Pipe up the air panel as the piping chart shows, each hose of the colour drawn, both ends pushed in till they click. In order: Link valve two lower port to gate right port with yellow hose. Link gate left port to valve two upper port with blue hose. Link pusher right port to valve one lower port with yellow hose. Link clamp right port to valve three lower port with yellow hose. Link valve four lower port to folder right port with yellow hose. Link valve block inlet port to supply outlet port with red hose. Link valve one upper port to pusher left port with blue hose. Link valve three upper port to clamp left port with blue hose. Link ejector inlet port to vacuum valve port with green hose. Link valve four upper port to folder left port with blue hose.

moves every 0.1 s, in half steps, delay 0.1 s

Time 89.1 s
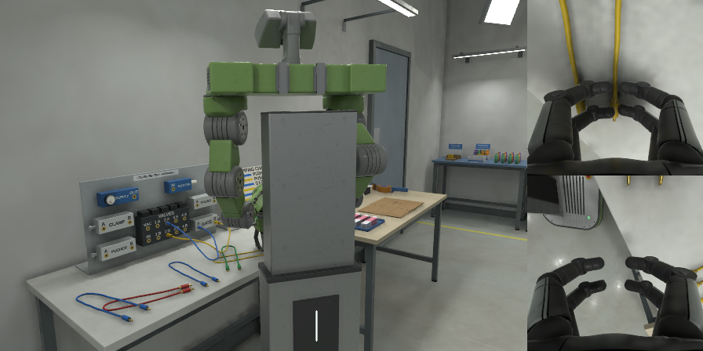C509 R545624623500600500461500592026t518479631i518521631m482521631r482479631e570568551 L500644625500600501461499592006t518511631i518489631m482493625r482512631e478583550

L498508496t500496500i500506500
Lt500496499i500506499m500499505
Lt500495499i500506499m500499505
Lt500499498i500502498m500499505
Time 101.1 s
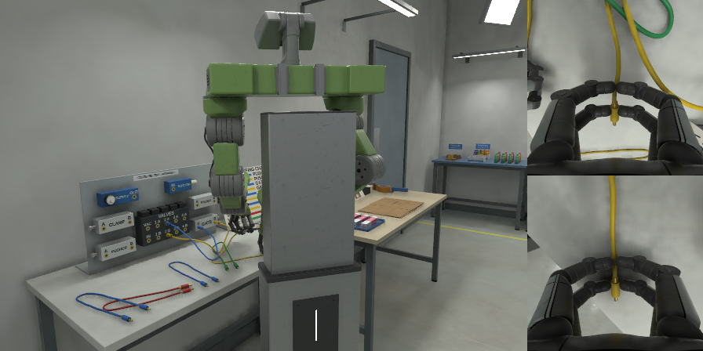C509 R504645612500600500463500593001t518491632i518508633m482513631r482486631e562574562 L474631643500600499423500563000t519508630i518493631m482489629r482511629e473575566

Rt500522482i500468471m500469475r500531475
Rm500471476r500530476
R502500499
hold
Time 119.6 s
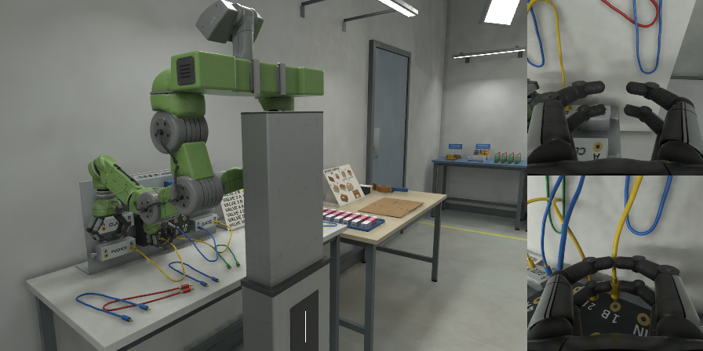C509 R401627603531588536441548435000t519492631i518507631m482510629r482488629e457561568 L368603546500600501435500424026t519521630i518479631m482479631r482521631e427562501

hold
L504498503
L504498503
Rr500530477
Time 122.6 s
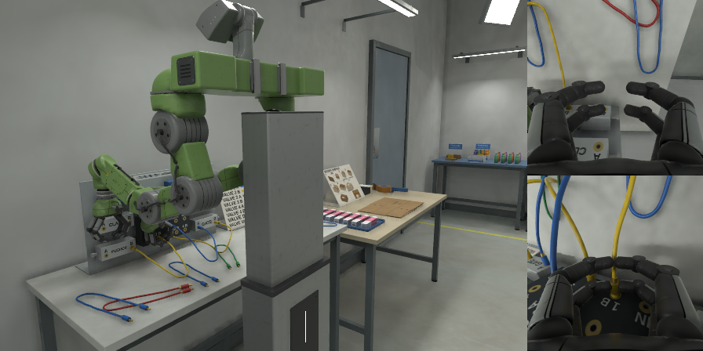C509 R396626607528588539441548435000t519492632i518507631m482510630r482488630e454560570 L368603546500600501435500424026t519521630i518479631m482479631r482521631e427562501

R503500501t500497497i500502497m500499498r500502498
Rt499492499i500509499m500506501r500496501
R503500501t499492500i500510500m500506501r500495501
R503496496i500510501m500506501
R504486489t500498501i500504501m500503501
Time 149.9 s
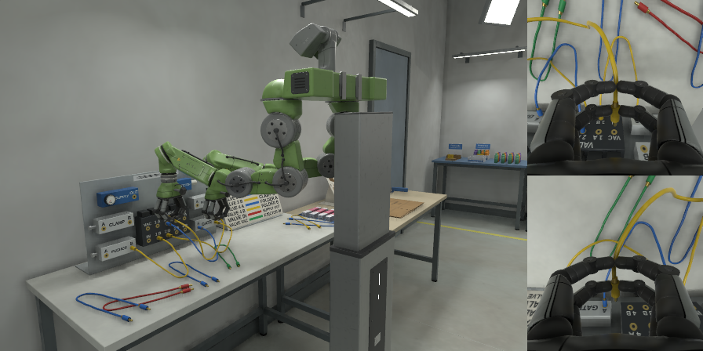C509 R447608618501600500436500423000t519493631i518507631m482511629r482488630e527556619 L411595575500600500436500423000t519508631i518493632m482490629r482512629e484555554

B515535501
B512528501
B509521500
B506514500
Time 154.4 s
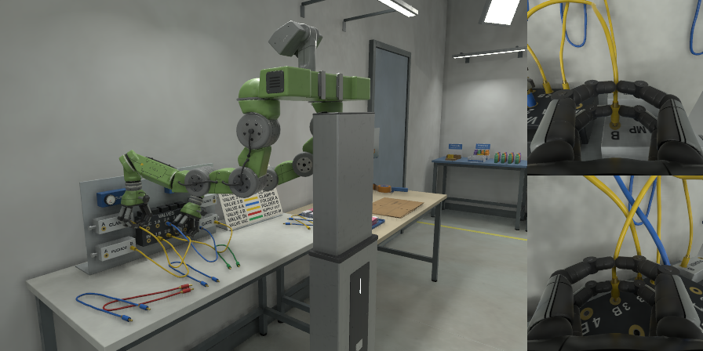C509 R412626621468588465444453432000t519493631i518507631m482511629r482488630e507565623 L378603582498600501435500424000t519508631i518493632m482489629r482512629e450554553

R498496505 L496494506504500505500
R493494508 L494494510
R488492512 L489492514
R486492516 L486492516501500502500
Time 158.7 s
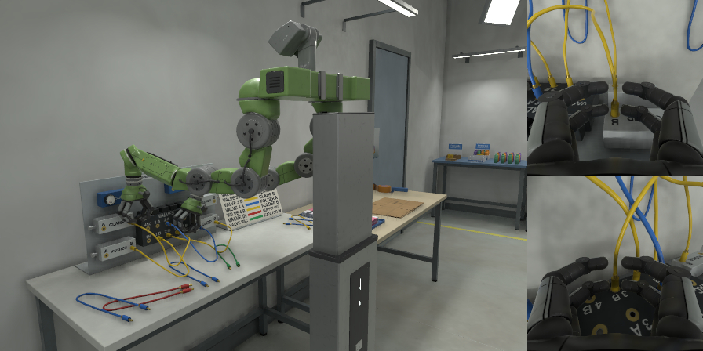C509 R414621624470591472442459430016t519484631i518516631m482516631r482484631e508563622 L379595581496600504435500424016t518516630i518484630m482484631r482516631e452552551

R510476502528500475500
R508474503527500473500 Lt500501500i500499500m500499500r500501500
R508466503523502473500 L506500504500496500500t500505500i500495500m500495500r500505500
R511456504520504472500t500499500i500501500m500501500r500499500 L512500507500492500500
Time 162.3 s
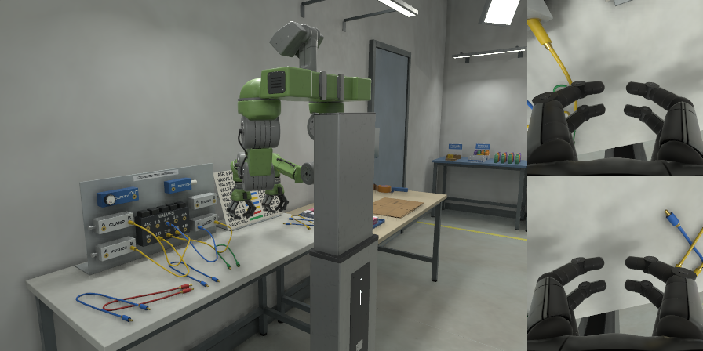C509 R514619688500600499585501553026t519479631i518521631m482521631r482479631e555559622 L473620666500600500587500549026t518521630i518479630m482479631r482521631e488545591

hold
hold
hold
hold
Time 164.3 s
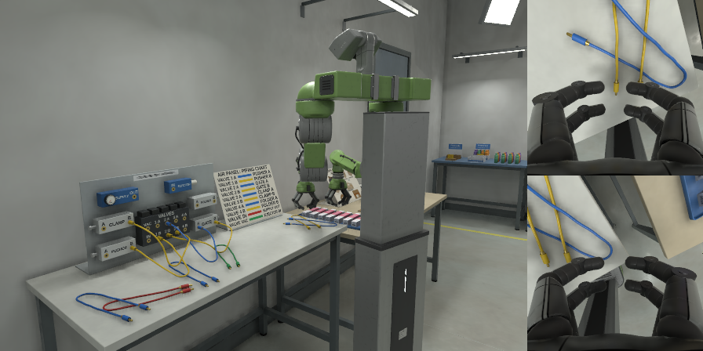C509 R600619716500600499595501530026t519479631i518521631m482521631r482479631e623559642 L556620705499600500597501525026t518521630i518479630m482479631r482521631e550545628

hold
hold
hold
hold
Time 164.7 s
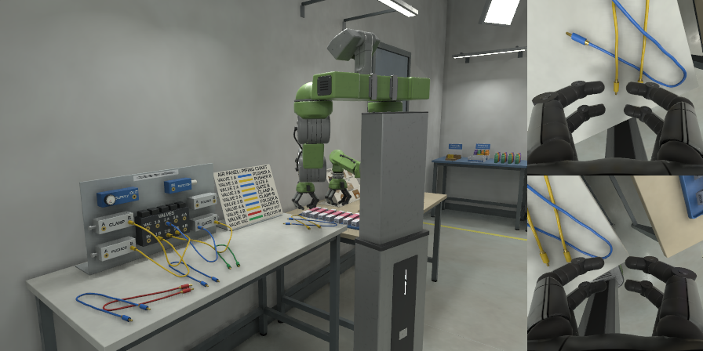C509 R598619715500600500595500530026t519479631i518521631m482521631r482479631e623559642 L554620704500600500597500525026t518521630i518479630m482479631r482521631e550545628

hold
hold
hold
hold
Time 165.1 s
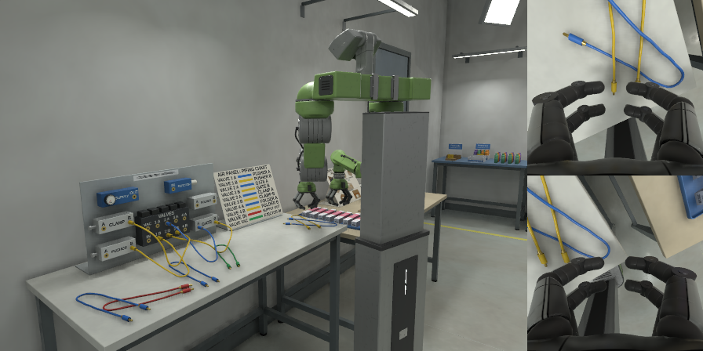C509 R599619716500600499595500530026t519479631i518521631m482521631r482479631e623559642 L555620705500600500597500525026t518521630i518479630m482479631r482521631e550545628

L495522494
R496498495502498499500 L497544493
L498554492
L500546496502498499500
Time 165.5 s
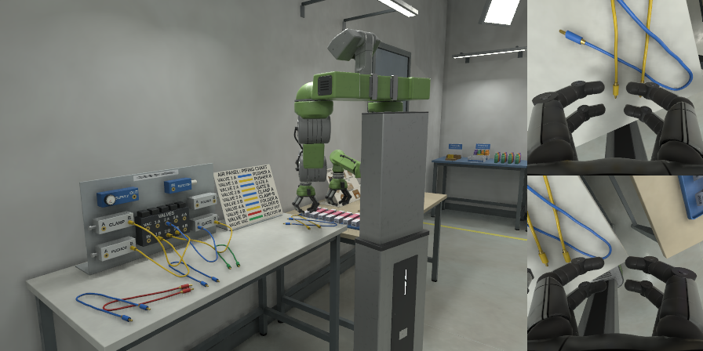C509 R598619715500600500595500531026t519479631i518521631m482521631r482479631e623559642 L554626704500600499597500525026t518521630i518479630m482479631r482521631e550547629

L498528496
hold
hold
hold
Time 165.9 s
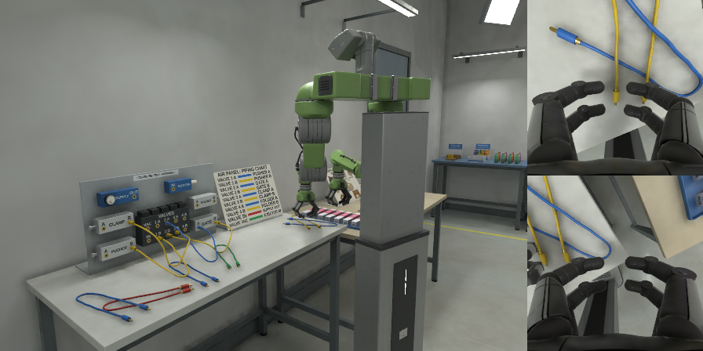C509 R598619715500600500595500531026t519479631i518521631m482521631r482479631e623560642 L554632704500600500597500526026t518521630i518479630m482479631r482521631e550550629

hold
hold
L500498496
hold
hold
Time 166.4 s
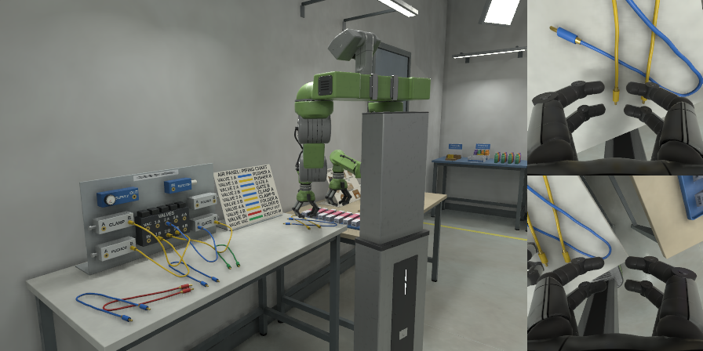C509 R598619715500600500595500531026t519479631i518521631m482521631r482479631e623560642 L554632703500600500597500526026t518521630i518479630m482479631r482521631e550550628

hold
L500514496t500498500i500501500m500502499r500498499
L502530495t500495498i500506498m500507497r500493497
L504542494500502500500t500498500i500501500m500502499r500498499
L504544494t500495498i500507497m500507497r500493497
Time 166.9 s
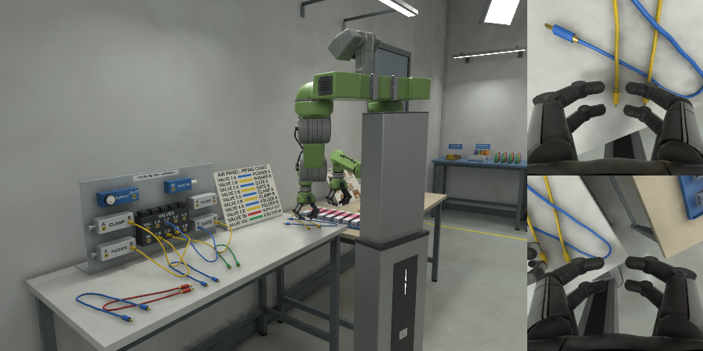C509 R598619715500600500595500531026t519479631i518521631m482521631r482479631e623560642 L554635703500600500597500526023t518519630i518480630m482481630r482519630e550551629

L502540495t500501502i500499502m500498502r500502502
L500532496t500502501i500499501
L501518497
L501508497
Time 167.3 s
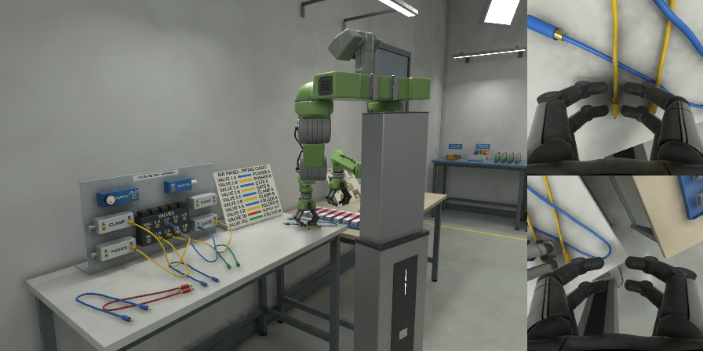C509 R598619715500600500595500531026t519479631i518521631m482521631r482479631e623560642 L555644703500600499597500525019t518518630i518482630m482483630r482517630e550554630

Lr500501500
hold
hold
Lt500496500i500502500m500503500r500497500
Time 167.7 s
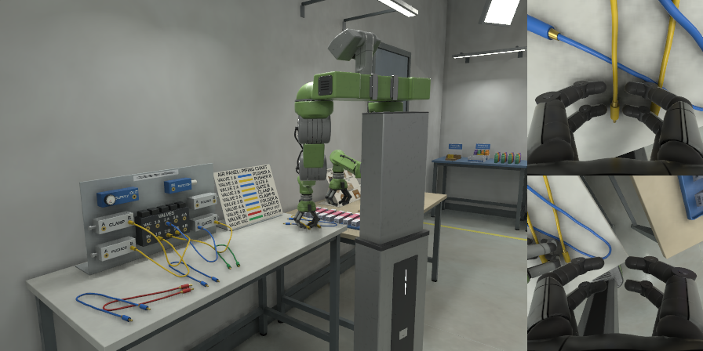C509 R598619715500600500595500531026t519479631i518521631m482521631r482479631e623560642 L555645703500600500597500525022t518519630i518481630m482481631r482519631e550555630

Lt500494500i500505500m500505500r500495500
Lm500505500
Lt500496500i500505500m500505500r500495500
Li500505500m500505500r500495500
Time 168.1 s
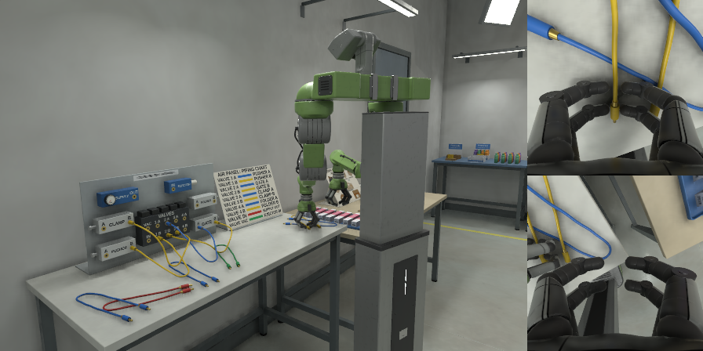C509 R598619715500600500595500531026t519479631i518521631m482521631r482479631e623560642 L555645703500600500597500525013t518514630i518485630m482485631r482515631e550555630

Lt500498500i500505500m500505500r500495500
Lt500497500i500505500m500500499r500500499
Lt500496500i500505500m500500499r500501499
Lt500496500i500505500
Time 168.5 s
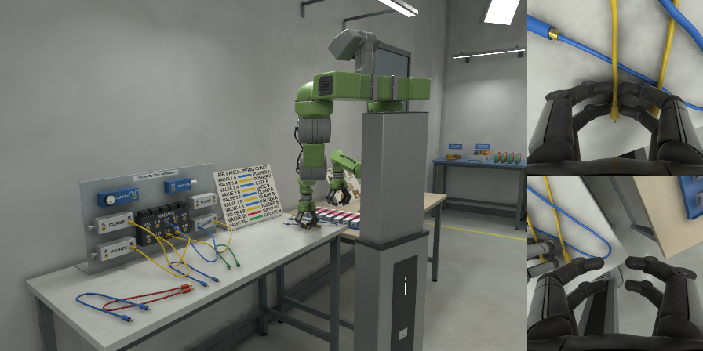C509 R598619715500600500595500531026t519479631i518521631m482521631r482479631e623560642 L555645703500600500597500525004t518510631i518491631m482487631r482514631e550555630

Lt500496500i500505500
Lt500495500i500506500
Lt500500499i500502499
Lt500491493i500514490m500514492r500487493
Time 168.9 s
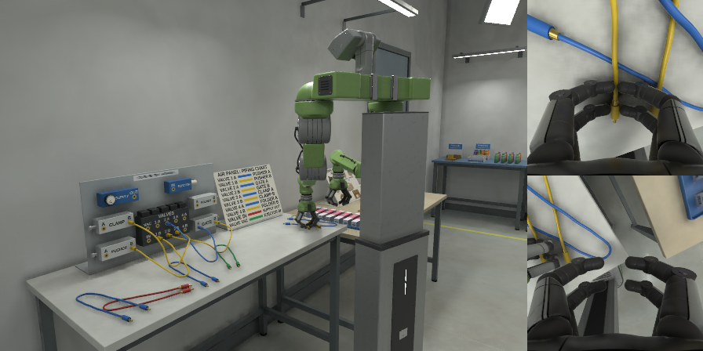C509 R598619715500600500595500531026t519479631i518521631m482521631r482479631e623560642 L555645703500600500597500525001t518509633i518492633m482487631r482514631e550555630

Lt500483486i500525479m500525483r500475483
Lt500480485i500527477m500526481r500474481
L499500498t500481485m500526480r500474481
Li500528477m500527480r500473481
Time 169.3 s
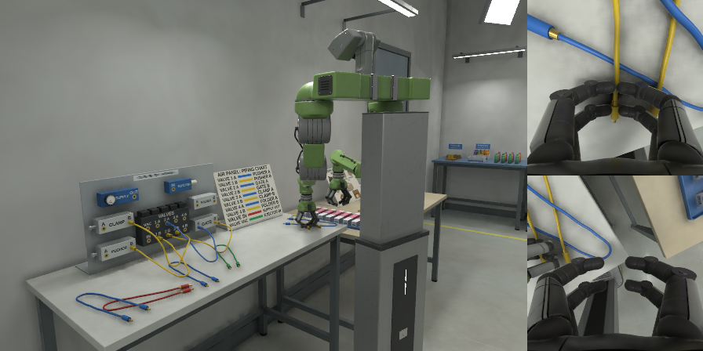C509 R598619715500600500595500531026t519479631i518521631m482521631r482479631e623560642 L555645703500600500597500525000t518509631i518493631m482488630r482512630e550555630

Lt500480484i500528476m500528479r500473480
Li500529476m500528478r500472479
Lt500479483i500529475m500529477r500472478
Li500530474r500471478
Lt500479482i500530473m500530476r500471477
L498496496t500478482i500531473m500530475r500470476
L498482496
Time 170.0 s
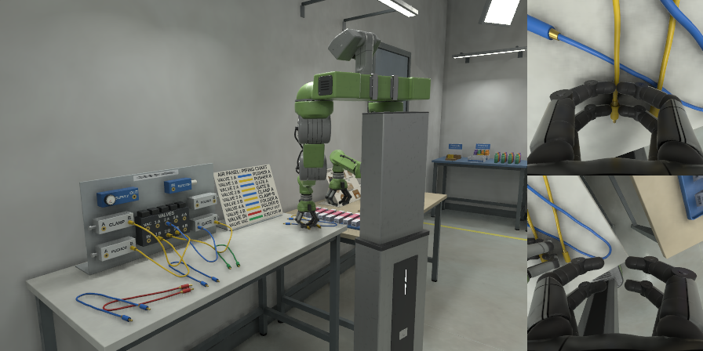C509 R598619715500600500595500531026t519479631i518521631m482521631r482479631e623560642 L555645703500600500597500525000t518509631i518493631m482488630r482512630e550555630

L500468496
L504460485
L508462465500502500500
R491502491 L511476446500506500500
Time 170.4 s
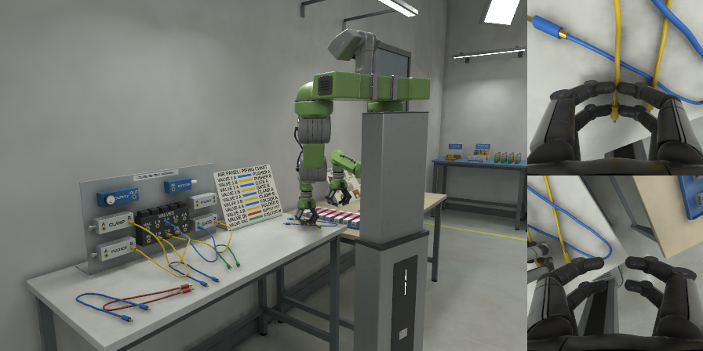C509 R598619715500600500595500531026t519479631i518521631m482521631r482479631e623560642 L555640702500600500597500525000t518509631i518493631m482488630r482512630e550553628

R478508482 L508492434500508500500
R454518465 L485496445498516501500
R432530451 L458492465498524501500
R419536444 L436488482500530500500
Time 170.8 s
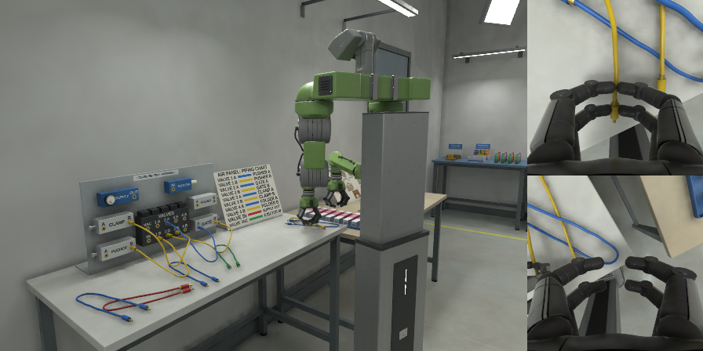C509 R592622710501600500595499531026t519479631i518521631m482521631r482479631e622560639 L554636690500600501599500516000t518509631i518493631m482488630r482512630e549555614

R417538443 L424488490499534498500
R425534447 L421486494498536501500
R439528456 L426486494498534501500
R465516473 L439488494500528500500
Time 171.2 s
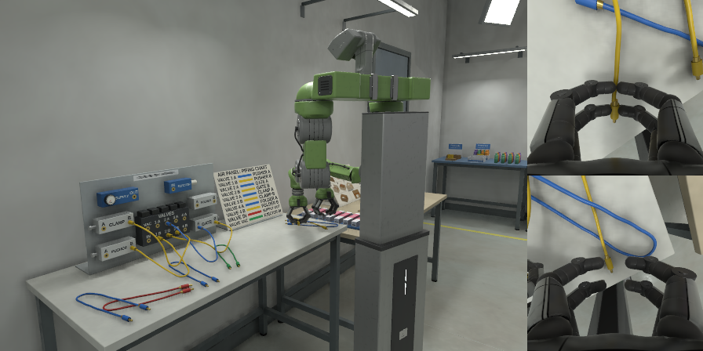C509 R577629700501600500595499531026t519479631i518521631m482521631r482479631e620562637 L541634688500600500600500494000t518509631i518493630m482488630r482512630e544556612

R488504488 L454490493500520500500
R498498496 L475494494501512502500
R501498497e502544499 Le498554496
R501500497501500502500
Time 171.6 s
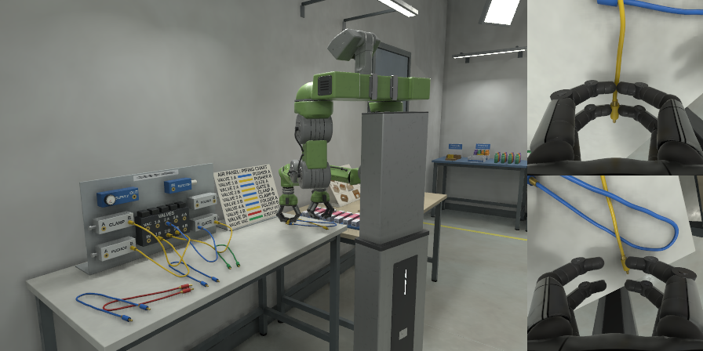C509 R572631697501600500595499531026t519479631i518521631m482521631r482479631e620562636 L530632687501600500598499478000t518509631i518493630m482488630r482512630e541556612

hold
Le499554498
hold
hold
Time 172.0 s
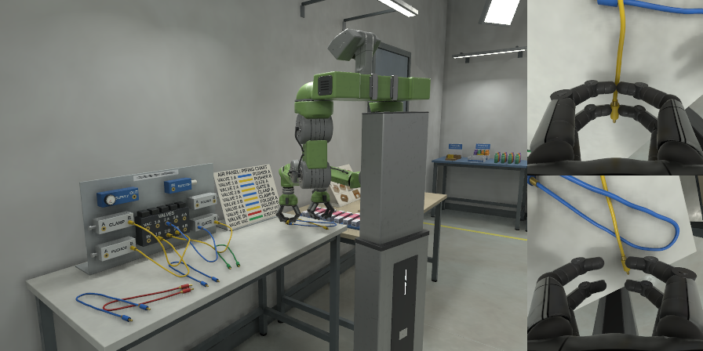C509 R572632697500600500595500531026t519479631i518521631m482521631r482479631e620568636 L530632687500600500598500478000t518509631i518493630m482488630r482512630e541556611

R504496505500486500500
R510496511500470500500
R512498516500464500500
R511500514500466500500
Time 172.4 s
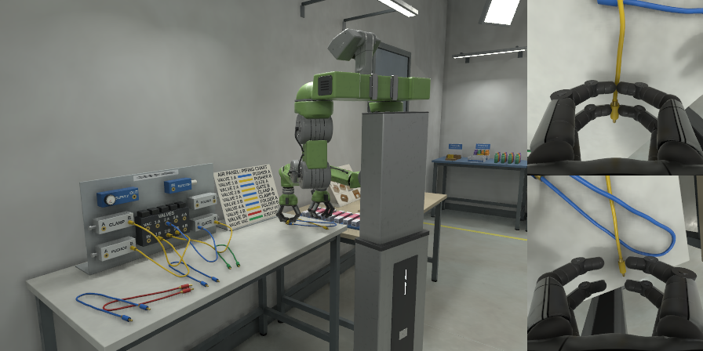C509 R574631699500600500588500547026t519479631i518521631m482521631r482479631e620569637 L531632687500600500598500478000t518509631i518493630m482488630r482512630e541556611

R508498507500478500500
R503498501
R501498497
hold
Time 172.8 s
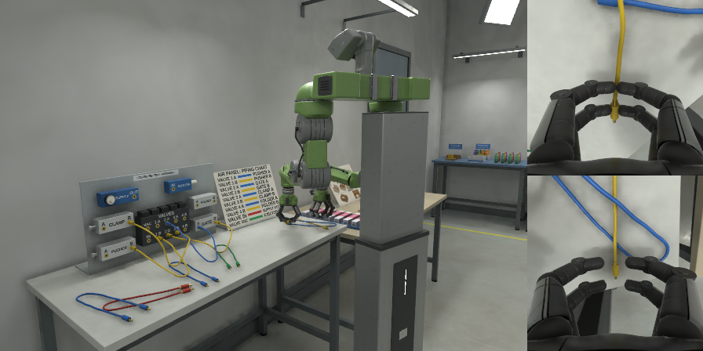C509 R574631700500600500583500555026t519479631i518521631m482521631r482479631e620569638 L531632687500600500598500478000t518509631i518493631m482488630r482512630e541556611

hold
hold
R501514497505500502500t500503499i500498499m500498499r500502499
R501530497510500506500t500505498i500494498m500494498r500506498
R502542495513500509500t500502499i500498499m500498499r500502499
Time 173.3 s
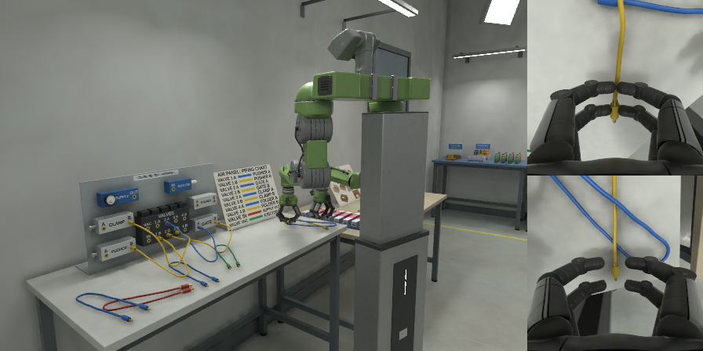C509 R575633700499600502583500555024t519480630i518520630m482520630r482480630e620569637 L530632687500600500598500478000t518509631i518493631m482488630r482512630e541556611

R502546495513500509500t500503499i500495498m500495498r500505498
R500542496510500506500t500498501i500502501m500502501r500498501
R499532498
R499520498
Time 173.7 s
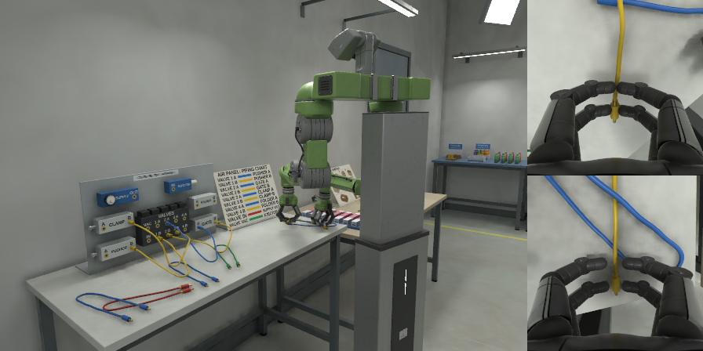C509 R575642700494599509583500555018t519482630i518517629m482517629r482483629e624574632 L531632687500600500598500478000t518509631i518493631m482488630r482512630e541556611

R501510497
hold
hold
hold
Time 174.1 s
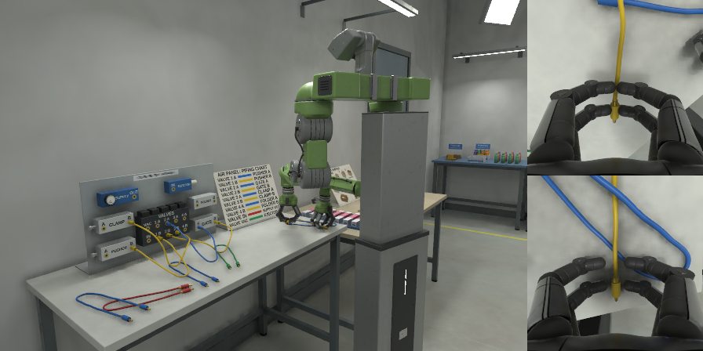C509 R575645700493599510583500555022t519481630i518519630m482519630r482481630e624575632 L530632687500600500598500478000t518509631i518493631m482488630r482512630e541556611

Rt500504500i500498500m500498500r500503500
R500500500t500506500i500495500m500495500r500505500
hold
Rt500504500i500495500m500495500r500505500
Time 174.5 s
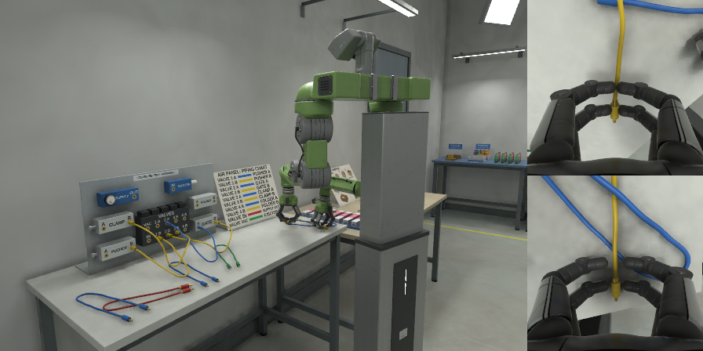C509 R575645700493599510583500555014t519486630i518515630m482516630r482485630e624575632 L531632687500600500598500478000t518509631i518493631m482488630r482512630e541556611

Ri500495500m500495500r500505500
Rt500502500i500495500m500495500r500505500
Rt500503500i500495500m500501500r500499500
Rt500504500i500495500r500499499
